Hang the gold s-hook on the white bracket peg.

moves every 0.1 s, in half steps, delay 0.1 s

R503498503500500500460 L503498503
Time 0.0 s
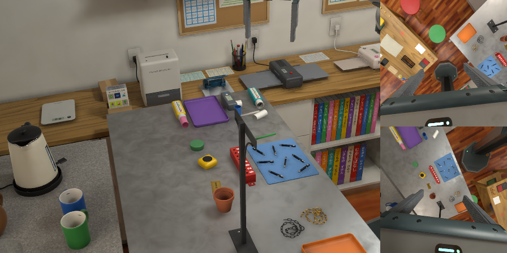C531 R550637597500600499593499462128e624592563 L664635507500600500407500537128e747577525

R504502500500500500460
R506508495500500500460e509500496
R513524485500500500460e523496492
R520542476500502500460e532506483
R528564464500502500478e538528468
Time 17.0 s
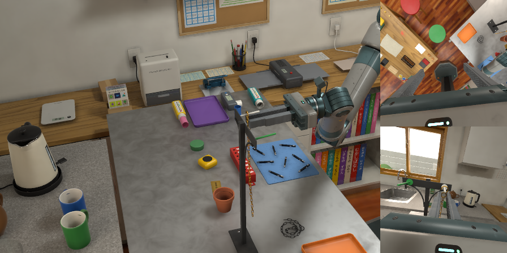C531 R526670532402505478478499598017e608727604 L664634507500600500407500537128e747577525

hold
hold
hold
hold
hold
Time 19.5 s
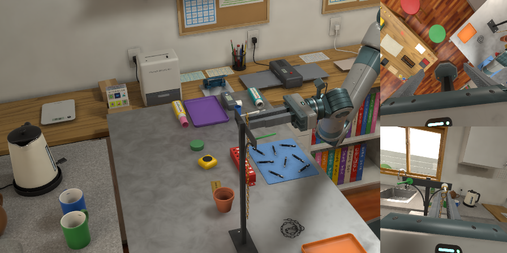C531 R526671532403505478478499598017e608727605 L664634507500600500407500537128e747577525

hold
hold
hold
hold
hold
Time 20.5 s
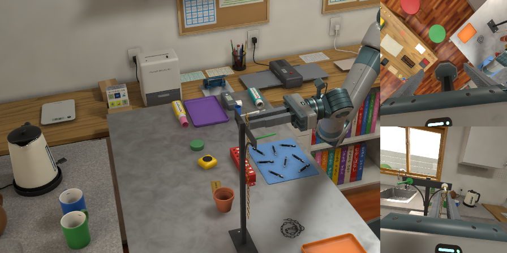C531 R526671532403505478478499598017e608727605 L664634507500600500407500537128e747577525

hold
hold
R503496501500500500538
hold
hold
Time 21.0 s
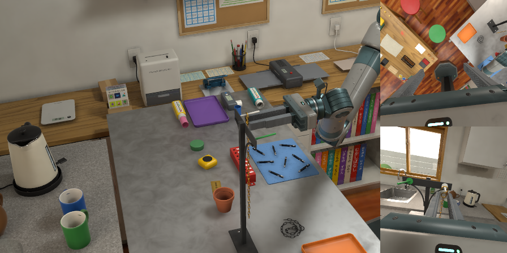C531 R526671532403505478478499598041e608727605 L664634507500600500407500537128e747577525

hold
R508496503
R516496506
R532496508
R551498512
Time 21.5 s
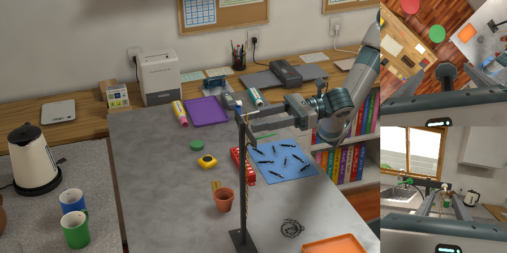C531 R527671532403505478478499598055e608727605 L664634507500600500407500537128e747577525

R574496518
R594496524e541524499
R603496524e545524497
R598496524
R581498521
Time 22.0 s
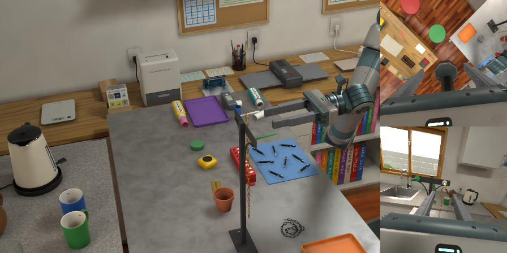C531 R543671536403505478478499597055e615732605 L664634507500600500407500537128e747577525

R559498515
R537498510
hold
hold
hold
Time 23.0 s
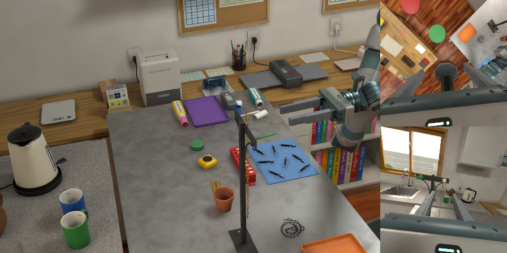C531 R553671538403505478478499598055e621735604 L664634507500600500407500537128e747577525

hold
hold
hold
hold
hold
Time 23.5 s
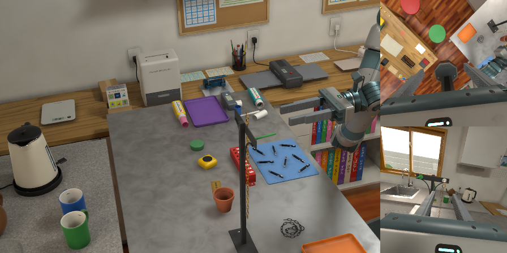C531 R553671538403505478478499598055e621735604 L664634507500600500407500537128e747577525

done
